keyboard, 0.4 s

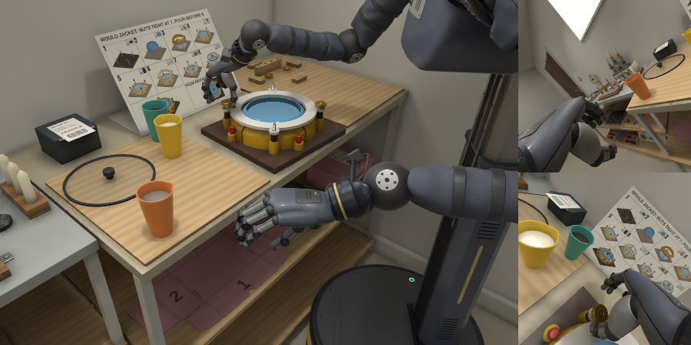R -109 492 1083, 0 100 0, -86 0 50, 60, tips 15 9 124, 23 84 125, 7 84 125, -10 40 66, -21 39 59. L 1 480 513, -50 87 0, 87 50 -1, 44, tips 15 -18 124, 21 -76 125, 4 -77 125, -12 -77 121, -27 -78 109. Base. Camera 1396, 0 56 83, 100 1 0

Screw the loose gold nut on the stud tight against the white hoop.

R> a30 s4 q7 x1
